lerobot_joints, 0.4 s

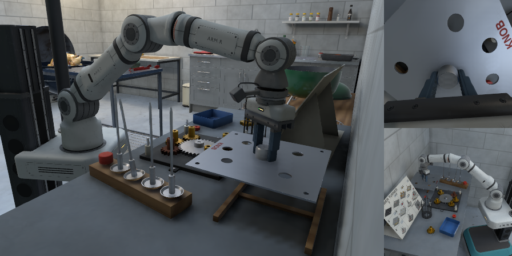R joints 27 48 53 0 79 -61, 675 -318 93, -1 1 -100, -55 84 1, 39. Torso joints 377. Base. Camera 565 -950 356, -9 94 -31, 99 10 1
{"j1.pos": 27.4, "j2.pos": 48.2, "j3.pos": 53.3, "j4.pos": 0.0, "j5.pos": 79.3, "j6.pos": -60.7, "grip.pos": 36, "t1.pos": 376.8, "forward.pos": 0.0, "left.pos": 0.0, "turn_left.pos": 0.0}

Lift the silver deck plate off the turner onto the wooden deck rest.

{"j1.pos": 30.1, "j2.pos": 56.9, "j3.pos": 41.1, "j4.pos": 0.0, "j5.pos": 82.2, "j6.pos": -63.5, "grip.pos": 27, "t1.pos": 377.1, "forward.pos": 0.1, "left.pos": 0.0, "turn_left.pos": 0.0}
